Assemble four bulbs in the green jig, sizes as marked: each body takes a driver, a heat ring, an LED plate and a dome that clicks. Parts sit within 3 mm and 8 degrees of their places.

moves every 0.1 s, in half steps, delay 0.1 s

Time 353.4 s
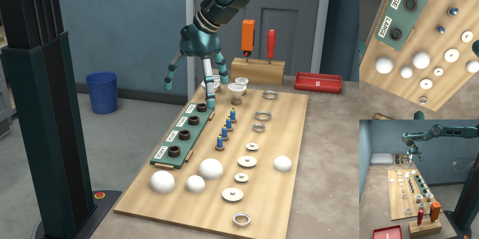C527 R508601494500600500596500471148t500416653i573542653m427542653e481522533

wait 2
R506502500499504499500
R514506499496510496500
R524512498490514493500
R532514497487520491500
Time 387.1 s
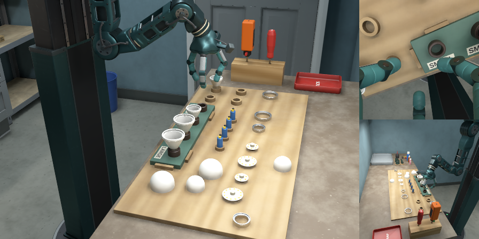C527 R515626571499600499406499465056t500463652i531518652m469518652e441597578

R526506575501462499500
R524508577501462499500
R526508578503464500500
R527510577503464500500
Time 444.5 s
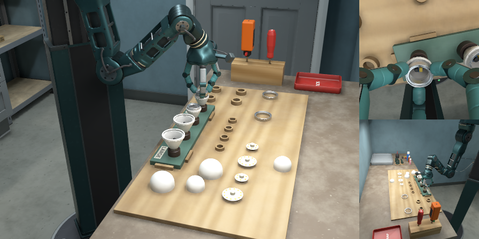C527 R511631560499600500414499449033t500475652i522513652m479512652e444612562

Rt500499500i501500500m499500500
Rt500499500i501501500m499501500
Rt500498500i502501500m499501500
Rt500498500i502501500m498501500
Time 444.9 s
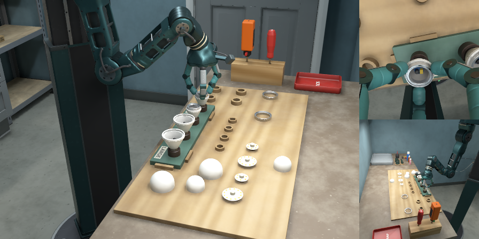C527 R511632560499600500414499449037t500474652i524514652m477513652e443612562

Rt500496500i503502500m497502500
Rt500496500m496502500
Ri502501500
Rt500498500i502501500m498501500
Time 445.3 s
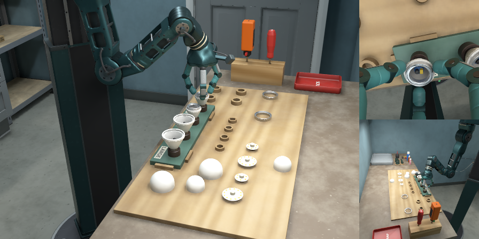C527 R512632560499600499414499449043t500470652i526515652m475515652e443612562

hold
Rm499501500
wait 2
R503484503
R512468505500498500500t500496500i503502500m497502500
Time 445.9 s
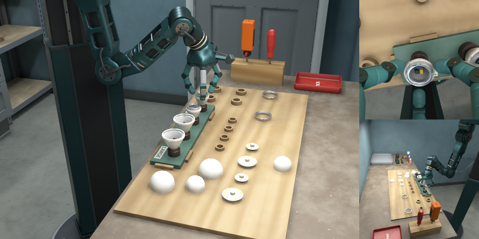C527 R511632560499600500414499449048t500468652i528516652m472516652e443612562

R536470517500494500500t500492500i507504500m493504500
R564480531500488500500
R584492539500486500500m496502500
R594498543500486500500
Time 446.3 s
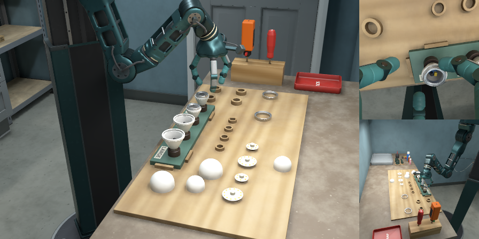C527 R521627564500600499417499444062t500461652i534520652m466520652e453610561

R595504544501488499500
R594510546501490499500
R592516544501490499500
R594518543501490499500
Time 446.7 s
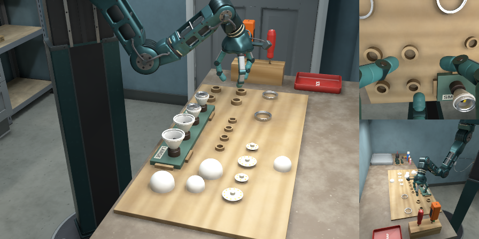C527 R542628574499600499422499437063t500460652i535520652m466520652e470604563

R594524543500492497500
R591530543500494497500
R584536539500494497500
R572542534500494497500
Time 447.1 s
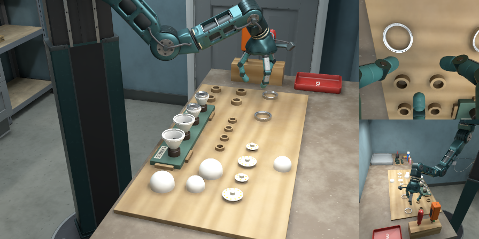C527 R561634584498600499426498432063t500460652i535520652m466520652e484595567

R550544522
R527540512
R510526504
hold
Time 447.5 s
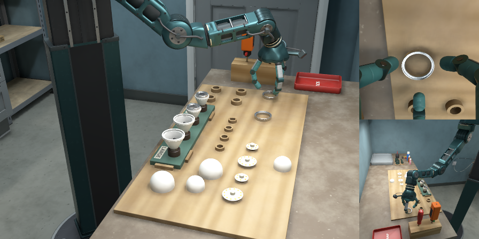C527 R571642588499600499428498431063t500460652i535520652m466520652e493587570

R499502499501500499500
hold
hold
hold
hold
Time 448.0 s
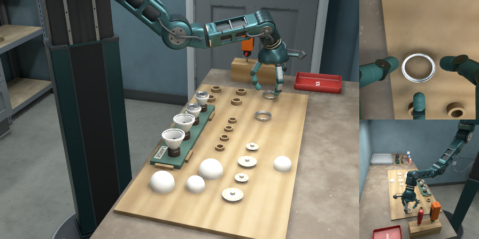C527 R571643588500600500428499431063t500460652i535520652m466520652e493587570

R500512500
R499526501
R499526501
R500518500t500502500i498499500m502499500
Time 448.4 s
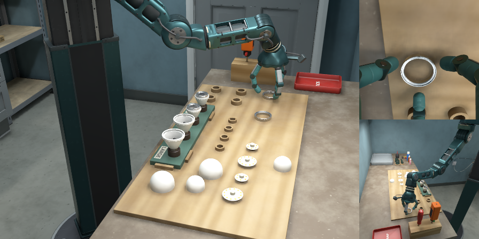C527 R571646588499600499428499431063t500460652i535520652m466520652e493587570

R500510500t500504500i496498500m504498500
Rt500504500
Rt500504500i496498500m504498500
R500500500t500504500i497498500m503498500
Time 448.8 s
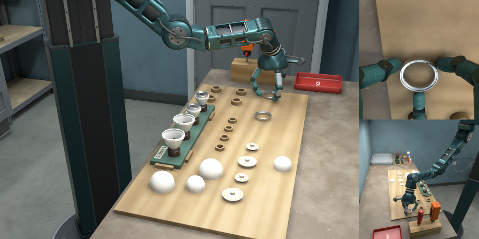C527 R571648589500600500428499431056t500464652i532518652m469518652e493587570

Rt500505499i493496498m507496498
Rt500501500i499500500m501499500
Rt500503499i496498499m505497499
R500498500t500509497i490494497m511494496
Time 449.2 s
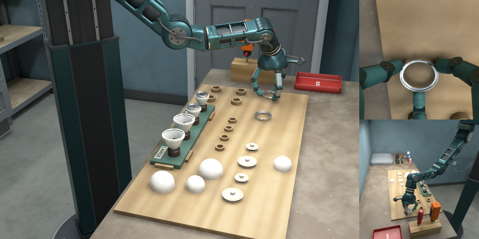C527 R571648589500600500428499431050t500467652i529517652m471517652e493587570

R499492499t500513496i484491494m516490494
R494472495t500512497i486492495m514492495
R487452488500502500500t500510497i488493496m513493495
R469442469500506500500t500509498i490494497m511493497
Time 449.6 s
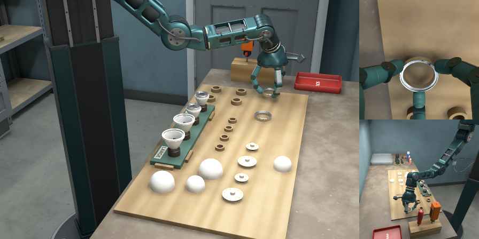C527 R570644588500600499428500431047t500468652i527516651m472516652e492588570

R448442450500508500500t500507498i492495498m509494497
R435450437500512500500t500506498i493496498m508495497
R429460432500514503500t500505498i494496498m507496498
R428470431500514503500t500504499i495497499m505496499
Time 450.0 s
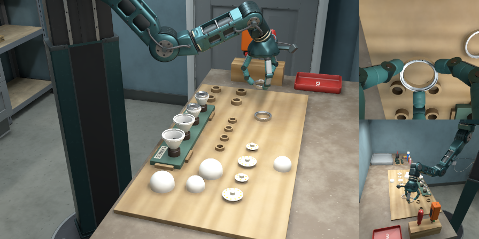C527 R559633577501600500423501436048t500467652i528516652m472516652e484595566

R426474429500516503500i496497499m505497499
R425480428499518501500t500505499m506496498
R425484428499518501500m505496498
R425486428500520503500t500504499i496497499m505496498
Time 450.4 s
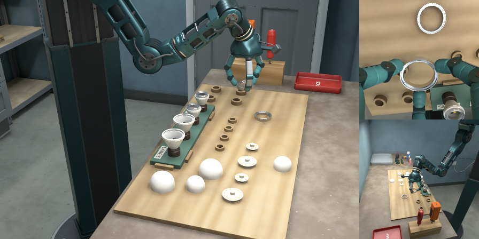C527 R543627562501600500416501446049t500467652i528516652m472516652e473602560

R425486428500522503500i497497499m504497499
R426490427500524503500t500503499m503497499
R425492425499526501500i497498499m503497499
R423494427499526501500m503497499
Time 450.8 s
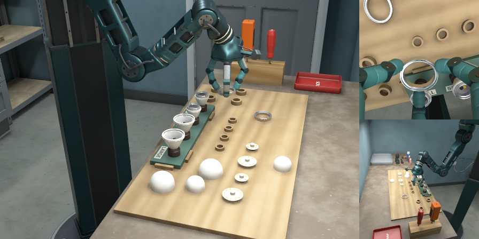C527 R527624546500600500408501461049t500467652i528516652m472516652e462607555

R423496427500528503500m503497499
R423498427500530503500t500504499i497497499m504497499
R425500428499532501500i496497499m504496499
R431502431499532501500i496497499m504496499
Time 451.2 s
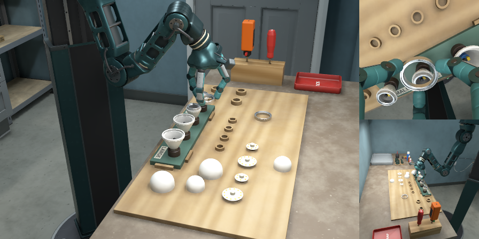C527 R511623530500600500402500482049t500467652i528516652m472516652e452609553

R438506437499530501500i496497499m504496499
R451510452499524501500i497497499m504496499
R466512469499516501500i497497499m503497499
R484508482499508501500t500503499i497497499m503497499
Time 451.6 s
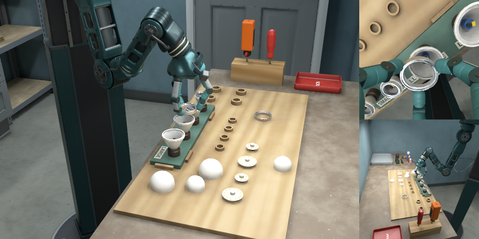C527 R498625518500600500400500503049t500467652i528516652m472516653e444611553

Ri498497499m503497499
Ri498497499m503497499
Ri498497499m503497498
Ri497497498m503496498
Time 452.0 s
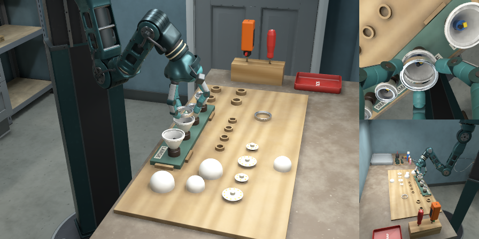C527 R497626517500600500400500504049t500467652i529517652m472516652e444611553

Rt500504499i496496498m504496498
R499506501t500505498i495495498m505495498
R499516501t500507498i493494498m507494498
R499522501t500508498i492494498m508493497
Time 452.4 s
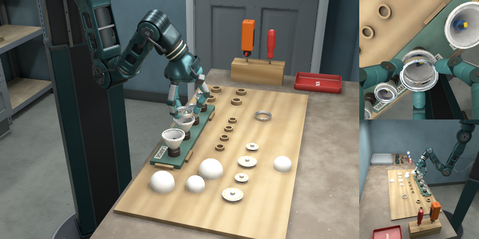C527 R497626517500600500400500504049t500467652i528516652m472516652e444611553

R499518499i492493497m509493497
R499510499t500504499i496497499m504496499
R500504500t500499500i501500500m499500500
hold
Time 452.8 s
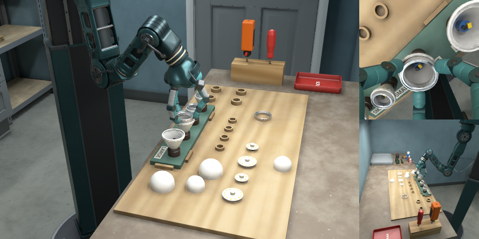C527 R497630517500600500400500504050t500466652i529517652m471517652e442612555

Rt500498500i502501500m498501500
R500500500t500498500i502501500m498501500
Rt500497500i502501500m498501500
Rt500496500i503502500m497502500
Ri503502500m497502500
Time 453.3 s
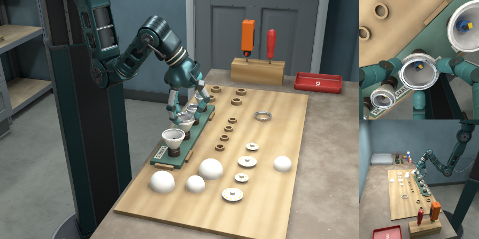C527 R497630517500600500400500504054t500464652i531518652m469518652e442612555

Rt500498500
Rt500499500i502501500m498501500
hold
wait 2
R503484503500498500500
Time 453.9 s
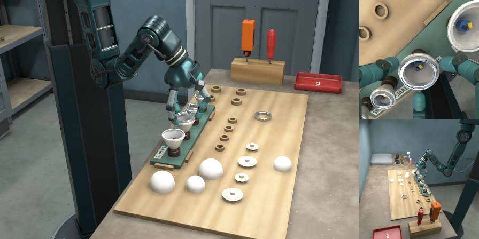C527 R497630517500600500400500504062t500461652i534520652m466520652e442612555

R513468507500496500500
R540470521500486500500
R568480536500476500500
R587492547500472500500
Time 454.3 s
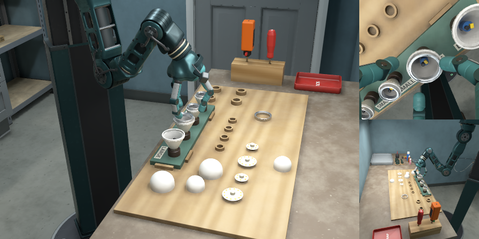C527 R503625520500600499400500496062t500461652i534520652m466520652e449610551

R596502553500472500500
R597508554500472500500
R596512553501474499500
R597516551501478499500
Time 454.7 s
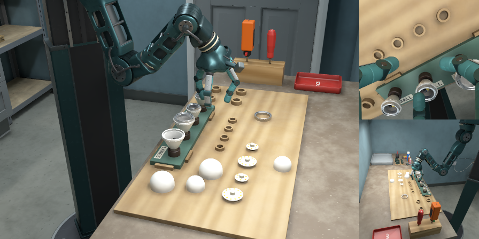C527 R523625531499600499403499476062t500461652i534520652m466520652e461607551

R595522550501480499500
R595528550501480499500
R593534550501482499500
R585542546500484497500
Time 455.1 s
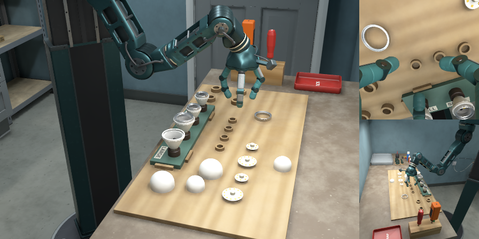C527 R541629541498600499407498463062t500461652i534520652m466520652e470603552

R574548538500488497500
R551550525501492496500
R527544514
R512528505500498497500
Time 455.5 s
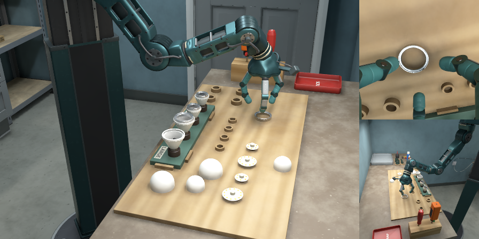C527 R557639550499600499411498454062t500461652i534520652m466520652e479598555

hold
hold
hold
R499514499
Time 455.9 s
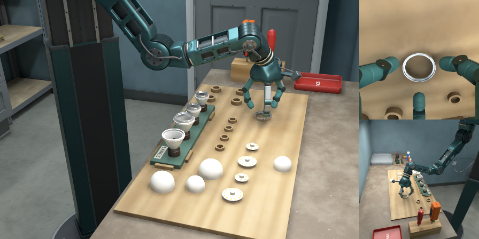C527 R558643551500600499412499453062t500461652i534520652m466520652e479598555

R499528499
R499528499
R500518500t500502500i498499500m502499500
R500510500t500504500i496498500m504498500
